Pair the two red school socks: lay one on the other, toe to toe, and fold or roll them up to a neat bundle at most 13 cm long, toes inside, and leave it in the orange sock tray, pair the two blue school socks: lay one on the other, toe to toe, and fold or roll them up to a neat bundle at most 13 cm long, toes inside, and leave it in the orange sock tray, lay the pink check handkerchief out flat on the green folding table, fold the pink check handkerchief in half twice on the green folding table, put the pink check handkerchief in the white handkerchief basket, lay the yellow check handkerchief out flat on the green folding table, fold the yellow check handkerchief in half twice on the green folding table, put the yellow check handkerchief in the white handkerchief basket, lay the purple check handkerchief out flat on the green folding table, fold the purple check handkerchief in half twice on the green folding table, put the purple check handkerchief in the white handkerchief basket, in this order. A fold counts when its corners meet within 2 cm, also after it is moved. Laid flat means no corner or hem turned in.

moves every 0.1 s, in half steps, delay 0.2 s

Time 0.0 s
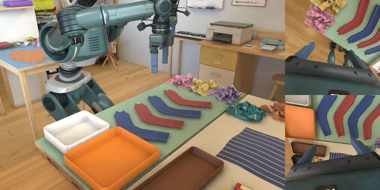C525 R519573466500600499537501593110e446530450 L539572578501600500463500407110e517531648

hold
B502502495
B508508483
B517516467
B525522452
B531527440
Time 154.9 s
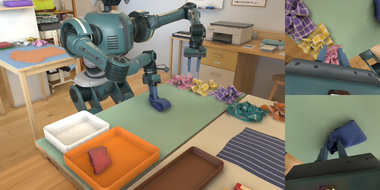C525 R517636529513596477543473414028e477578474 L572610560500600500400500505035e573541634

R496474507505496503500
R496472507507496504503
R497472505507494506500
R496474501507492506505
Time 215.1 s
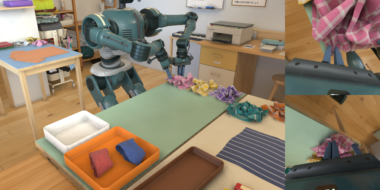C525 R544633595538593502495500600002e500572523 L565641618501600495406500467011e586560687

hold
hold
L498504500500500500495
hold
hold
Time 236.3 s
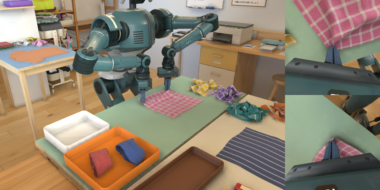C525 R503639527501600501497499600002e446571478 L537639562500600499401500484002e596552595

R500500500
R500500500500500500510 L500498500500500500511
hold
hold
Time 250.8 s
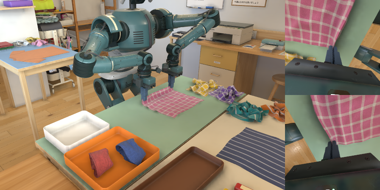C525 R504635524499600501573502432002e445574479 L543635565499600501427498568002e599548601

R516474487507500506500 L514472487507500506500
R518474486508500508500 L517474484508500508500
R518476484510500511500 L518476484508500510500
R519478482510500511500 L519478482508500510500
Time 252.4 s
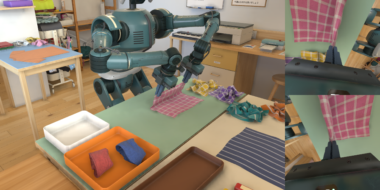C525 R521622509473593525568537437002e462570478 L560622549472593525432463563002e601550603

R522518479508500510500 L524516479508500508500
R522520479508500508500 L522518479508500508500
R521520481508500508500 L520520478508500508500
R519520482508500508500 L519522482508500508500
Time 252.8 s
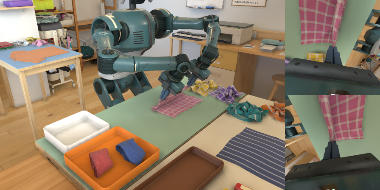C525 R526625504466589531565546439002e469572479 L565624545466589531435454561002e599555599

R516520485507500506500e531502508 L516520485507500506500
R514520487505500505500e527496507 L514520487505500505500
R511518488503500503500e523496506 L513520489505500505500
R511518490503500503500e521500507 L511518490
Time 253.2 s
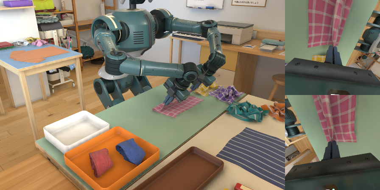C525 R530629501461585537562553442002e476573481 L569629541461585536438447558002e595561593

R508516492e521500505 L508516492503500503500
R505514495501500502500 L506512493
R505510495501500502500 L505510497501500502500
L502506499
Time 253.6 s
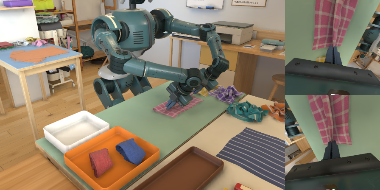C525 R532633499459583538560556443002e480573483 L571633539459583538440444556002e592565590

R500502500
hold
hold
hold
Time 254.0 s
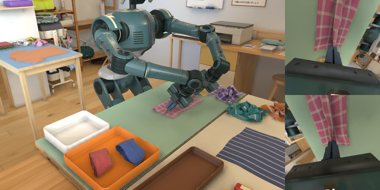C525 R532634499458582539560557444002e482573483 L572634539458582539440443556002e591566589

L500500500502500500500
hold
hold
hold
hold
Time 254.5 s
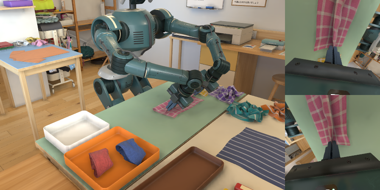C525 R532634499458582539560557444002e482574483 L572634539458582539440443556002e591566588

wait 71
R502504499 L502504499
R503508495 L505508497
R505512495 L505512497
R505514495 L505514497
R503514495 L505514497
R503512495500500500510 L503510497500500500510
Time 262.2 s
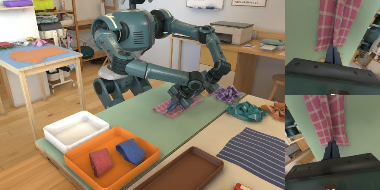C525 R533635498458582539560557444002e483574484 L572635538458582539440442556002e590567588

R503504497500500500506 L502504499500500500506
R500498498500500500504 L502500500500500500509
L500498500
R500498500500500500512 L500496500500500500510
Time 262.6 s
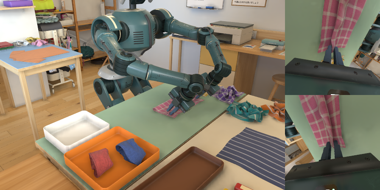C525 R534637497458582539560557444007e484575485 L573637538458582539440442556008e589569587

R502496500 L500496500
R502496500500500500507 L500496498500500500507
L500496498
R500498500
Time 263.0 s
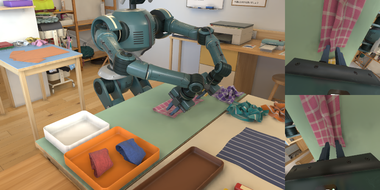C525 R534637497458582539560557444019e484575485 L573637538458582539440442556019e589569587

hold
hold
hold
hold
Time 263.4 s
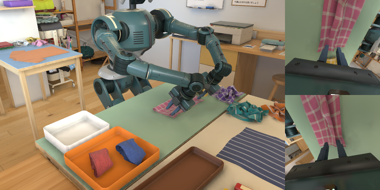C525 R534636497458582539560557444026e484575485 L573636537458582539440442556026e589569587

R506496493 L505496495
R512492486500500500503 L513492489500500500503
R518488484 L519488482498500500500
R521484483 L519484480
R519480482495500495500 L517482482495500495500e492484490
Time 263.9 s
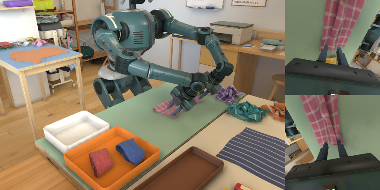C525 R536635495458582539560557444029e486574485 L575635536458582539440442556029e588569586

R517480484490500489500 L516480485492500490500e504472501
R514480487488500489500 L516478487488500489500
R514478487488500489500 L514480487488500489500
R511478488490500489500 L511480490490500489500
